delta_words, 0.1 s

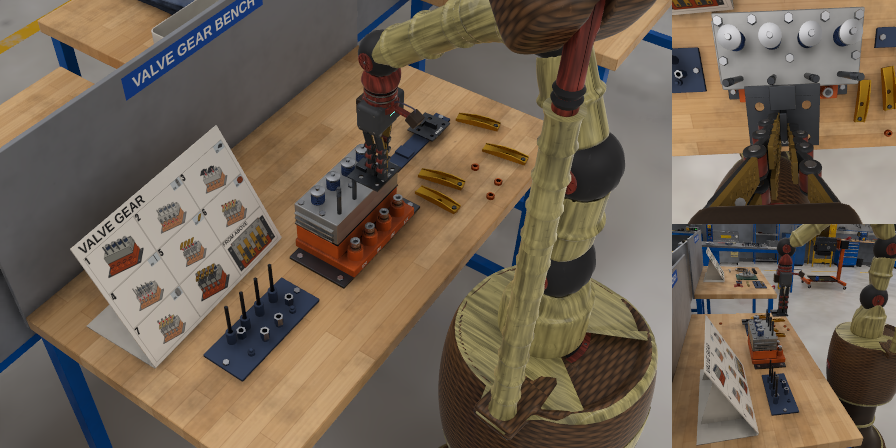R 63 1199 1309, 1 100 1, 60 -2 80, 7. Base. Camera 1451, -2 72 69, 100 2 0

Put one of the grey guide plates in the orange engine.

R left 37 down 1 near 14 tipaway 0 close 7 B500500500
